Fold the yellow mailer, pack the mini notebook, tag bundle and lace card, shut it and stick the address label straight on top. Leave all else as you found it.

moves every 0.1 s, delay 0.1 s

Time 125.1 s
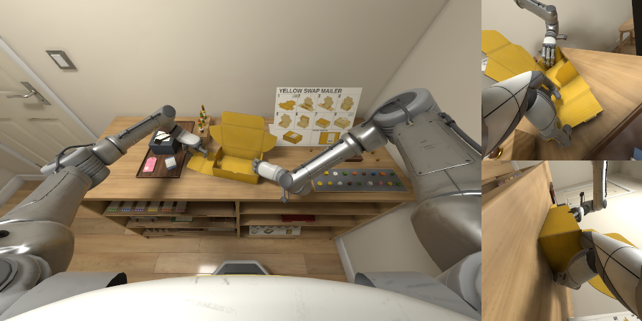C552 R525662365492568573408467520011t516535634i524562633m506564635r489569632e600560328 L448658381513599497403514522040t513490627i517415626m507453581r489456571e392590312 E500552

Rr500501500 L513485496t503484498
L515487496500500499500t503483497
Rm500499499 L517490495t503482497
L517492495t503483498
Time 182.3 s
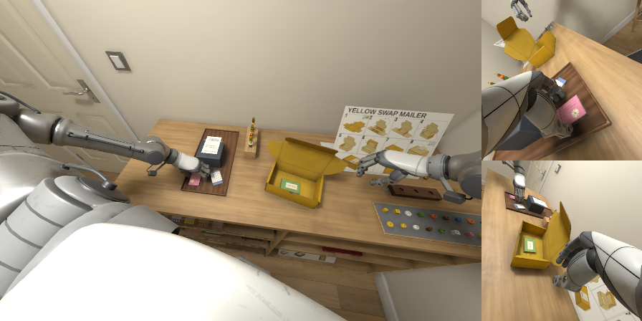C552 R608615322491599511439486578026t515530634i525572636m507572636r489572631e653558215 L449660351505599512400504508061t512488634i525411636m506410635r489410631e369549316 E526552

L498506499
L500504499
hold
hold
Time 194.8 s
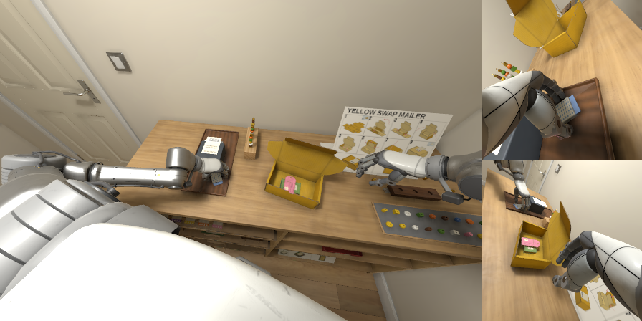C552 R608616322491599511439486578026t515530634i525572636m507572636r489572631e653559215 L473662351499599513405504468058t512489634i525414636m507415635r489415632e371586307 E526552

Lt501495500i500506500m500505500r500505500
Lt501494500i500506500m500505500r500506500
Li500506500m500505500r500506500
Lt501494500i500506500m500505500r500506500
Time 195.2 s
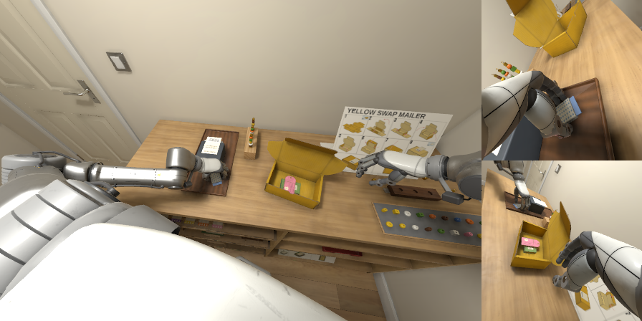C552 R608616322491599511439486578026t515530634i525572636m507572636r489572631e653559215 L473662351499599513406504467049t512487634i525422636m507423635r489423632e371586307 E526552

Lt501494500i500506500m500505500r500506500
Lt500498500i500507500m500505500r500506500
L499501499t500497500i500502499m500501499r500505500
Lt501491500i499504499m500501499
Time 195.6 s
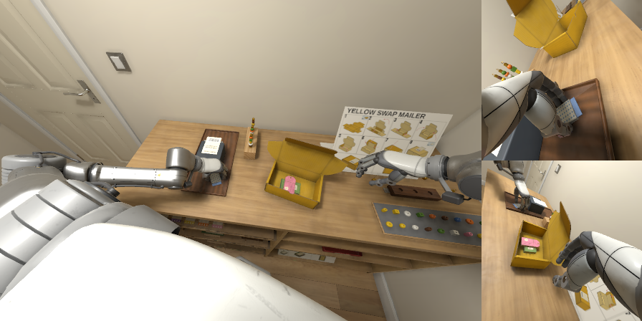C552 R608616322491599511439486578026t515530634i525572636m507572636r489572631e653559215 L473662351500599513406504467045t512487634i525426636m507426636r489429632e371586306 E526552

Lt501485499i499506498m500502499
Lt501482498i499508498m500504499
Lt501483498
Lt501482498i499509498m500505499r500504499
Lt501482498m500505499r500505499
Lt501482498
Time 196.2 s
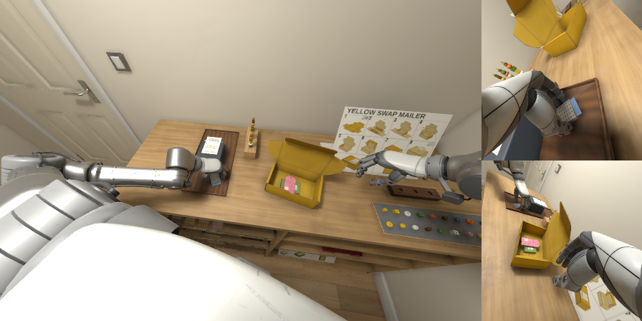C552 R608616322491599511439486578026t515530634i525572636m507572636r489572631e653559215 L472662351499599513406504467040t513484634i525428635m507428635r489431632e371586307 E526552

Lt501482497
Lt501483497
Lt501483497
Lt501483498
Lt500483498
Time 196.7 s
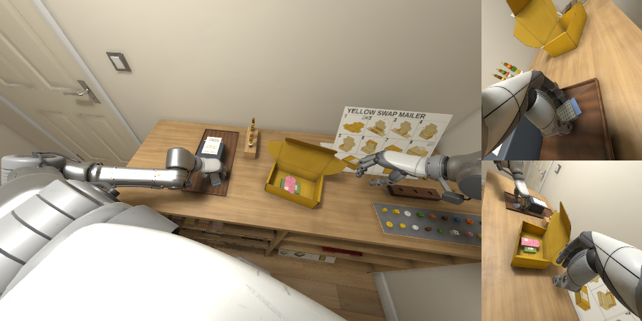C552 R608616322491599511439486578026t515530634i525572636m507572636r489572631e653559215 L473662351500599513406504467039t513483634i525429635m507428635r489433631e371586306 E526552

Lt500483498
Lt500483498
Lt500483498
Lt500483498
L500497499t500483497
L500479499t500483497
L500457500t500484497r500503499
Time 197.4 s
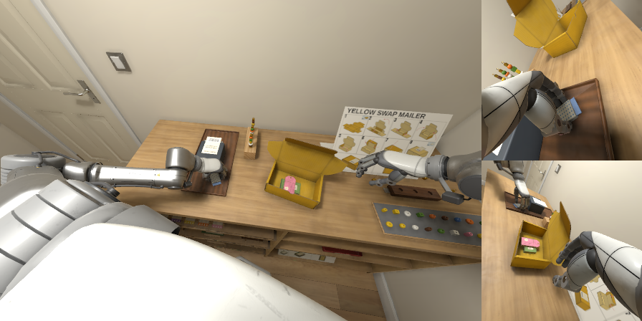C552 R608616322491599511439486578026t515530634i525572636m507572636r489572631e653559215 L473659351500599513406504467038t513483634i525428635m507428635r489432632e370584307 E526552

L499446499t499485498i500509498m499505499
L501446498500501500500t499485498
L511454498500504500500t499485498
L524464499500508500500t499484497i499508498m500504498
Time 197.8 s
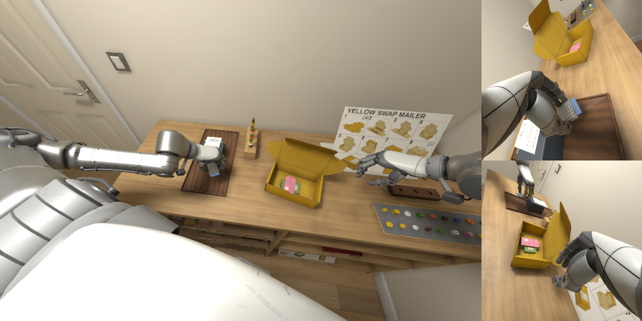C552 R608616322491599511439486578026t515530634i525572636m507572636r489572631e653559215 L474637351500599513405505470038t513483634i526429635m506428636r489433631e369567313 E526552

L538480499500513500500t499484497
L548492499499516500500t499484497
L553497498499517499500t499484498
L554498498500518499500t499484498m500504499
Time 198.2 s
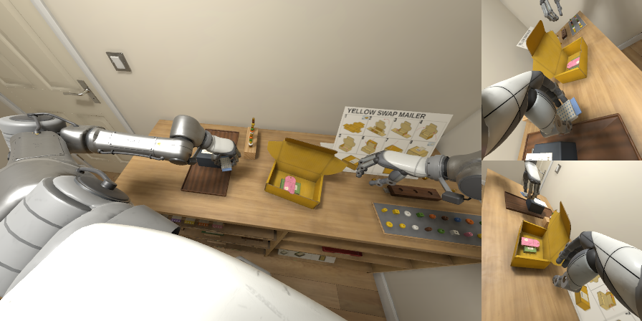C552 R608616322491599511439486578026t515530634i525572636m507572636r489572631e653559215 L490632351502599513401504487038t513483634i525429635m506428635r489433631e377570323 E526552

L553498497501518499500t499484498
L552497497500518500500t499484498
L553498497500518500500t499484497
L553498497500517499500t498484497
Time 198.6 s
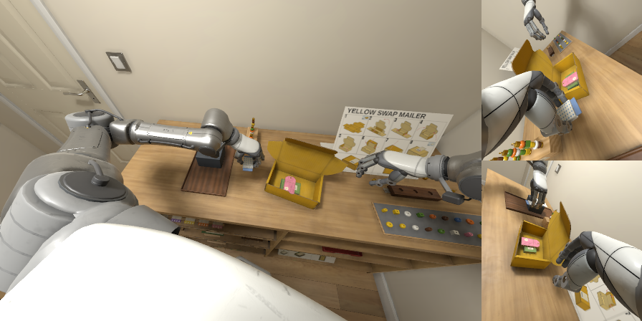C552 R608616322491599511439486578026t515530634i525572636m507572636r489572631e653559215 L513632350506599511401504514038t513483634i525429635m507428635r489433631e396578339 E526552

L551501491500513499500t498484497
L548503484500507499500t498484497
L547506479500503499500t498484498
L547509478t498484498
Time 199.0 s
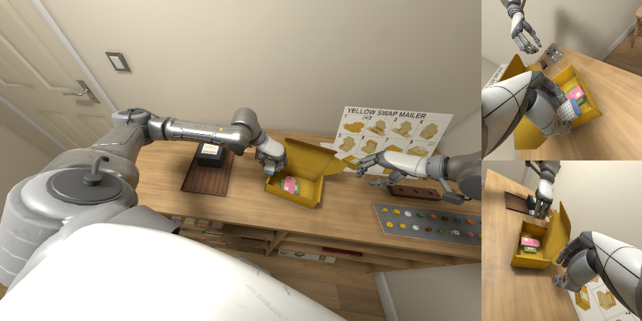C552 R607616322491599511439486578026t515530634i525572636m507572636r489572631e653559214 L537634344508599510405504530038t513483634i525429635m507428635r489433631e422587349 E526552

L546514481t498484498
L542521485t498484497
L528532492t498484497
L513540498t498484497
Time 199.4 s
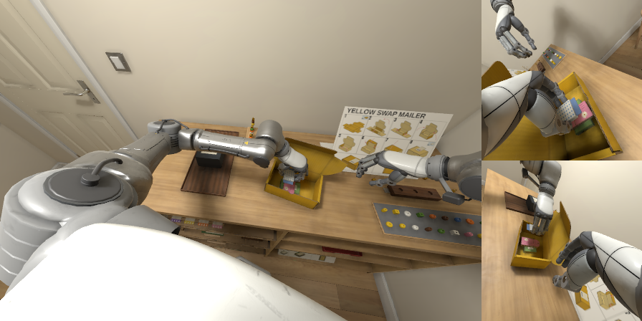C552 R607616322491599511439486578026t515530634i525572636m507572636r489572631e652559214 L555643338508599510405504530038t513483634i525429635m507428635r489433631e440597348 E526552

L503538502t498484497
L499528503t498488499i499506499m500503499r500502499
L498516501t499496500i500502500m500501500r500501500
L498505500501500500500t500501500i500500499m500499500r500499500
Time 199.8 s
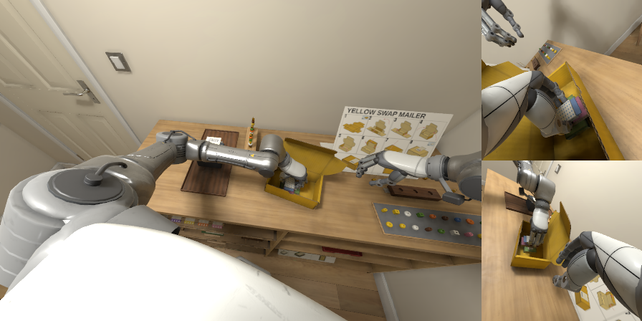C552 R607616322491599511439486578026t515530634i525572636m507572636r489572631e653559214 L556655339508599510405505530039t513484634i525428636m507428636r489433631e441603344 E526552

Li500499500
Lm500499500r500498500
Lt500499500i500499500m500499500
Lt500502500i500498500m500497500r500497500
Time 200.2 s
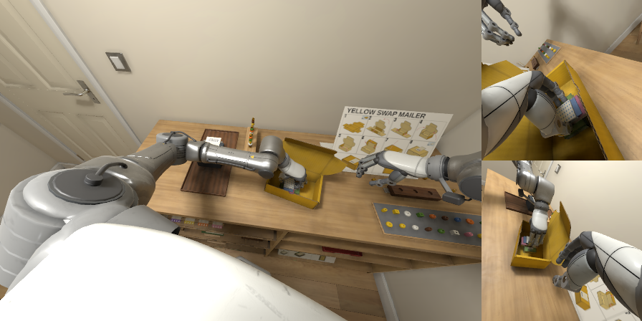C552 R607616322491599511439486578026t515530634i525572636m507572636r489572631e652559214 L556655339508599511405504530044t513486634i525426636m507426636r489431632e441603344 E526552

Lt499504499i500492499m500491499r500492500
Lt499507499i499485499m500486499r500486500
Lt499505500m500488500r500484500
Lt500502500i500493500m500494500r500487500
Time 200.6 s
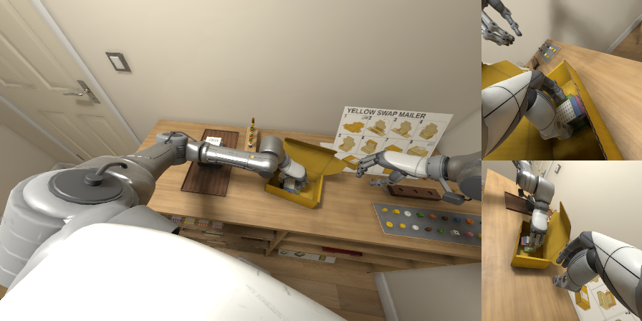C552 R607616322491599511439486578026t515530634i525572636m507572636r489572631e653559214 L556655339508599511405504530063t512492633i525413635m507413635r489417632e441603344 E526552

Lt500498500r500493500
Lt500497500
Lt500497500
Lt500497500
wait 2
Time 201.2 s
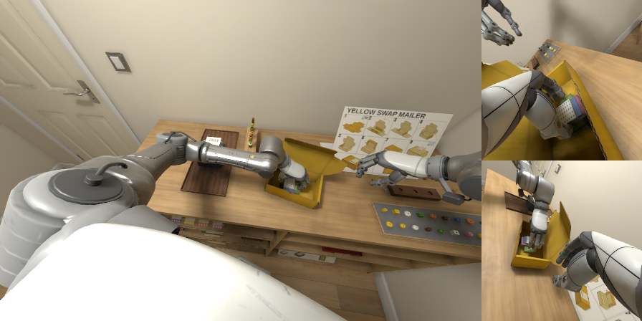C552 R607616322491599511439486578026t515530634i525572636m507572636r489572631e653559214 L556655339508599511405504530061t512488633i525411635m507411635r489410632e441603344 E526552

hold
hold
L498499500
hold
L498499499
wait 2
R496498501498507503500t500499500i500501500m500501500r500501500 L497476498t500498500i500502500m500502500r500502500
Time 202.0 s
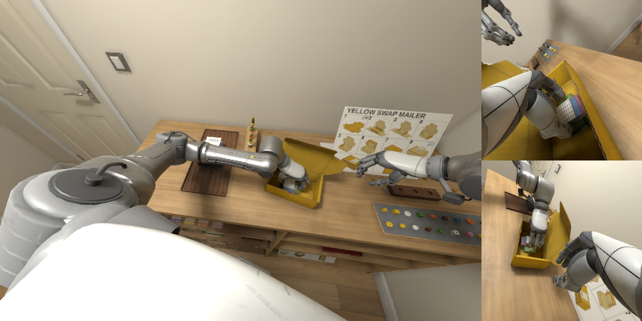C552 R607616322491599511439486578026t515530634i525572636m507572636r489572631e653559214 L556655339508599511405504530061t512488633i525411635m507411635r489410632e441603344 E526552

R494498503495513505500 L494454498t501494500i500506500m500505500r500505500
R492498503494516506500 L482449501t501491501i500509500m500508500r500508500
R492498503494517507500 L468456505499500500500t502489501i500510500m500510500r500510500
R492498503494517507500 L458463509t502490500i500511500m500511500r500511500
